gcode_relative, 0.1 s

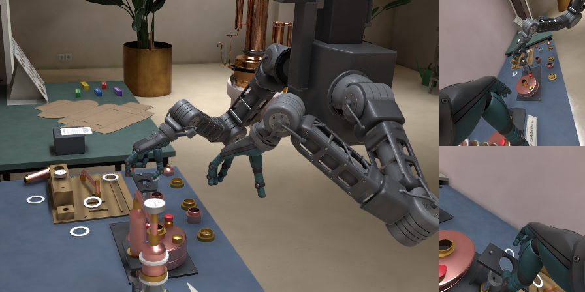R 520 -128 186, 17 8 -98, 98 2 18, 37, tips 15 10 115, 16 83 116, 6 43 71, -10 40 63. L 390 300 332, 0 0 -100, -58 82 0, 96, tips 15 12 123, 21 -106 124, 4 -106 125, -13 -107 122. Base. Camera 839 1359 851, -33 -88 -35, -94 33 5

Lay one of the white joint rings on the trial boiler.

T1 G91 G1 X19.6 Y-1.7 Z1.5 A-0.3 B0.3 C1.9 S37.7
